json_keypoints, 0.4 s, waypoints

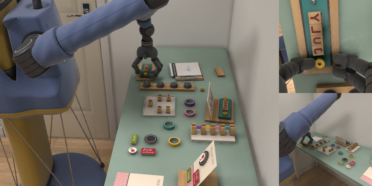R 532 158 21, -1 0 -100, 98 -20 -1, 35, tips 0 -32 160, 15 24 160, -15 25 160. Base. Camera 575 -1553 985, -5 84 -53, 100 3 -4
{"arm": {"points": [533.5, 157.8, 140.6, 505.7, 163.3, 20.8, 559.2, 152.1, 20.4], "thumb": [0.0, -32.3, 160.5], "index": [15.2, 24.4, 160.0], "middle": [-15.2, 25.4, 159.8]}, "base": [0.0, 0.0, 0.000]}

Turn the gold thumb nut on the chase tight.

{"arm": {"points": [503.4, 146.2, 140.8, 478.9, 151.2, 20.9, 526.6, 140.9, 20.7], "thumb": [0.0, -26.6, 158.4], "index": [15.2, 25.4, 160.4], "middle": [-15.2, 25.4, 159.7]}, "base": [0.2, 0.0, 0.000]}
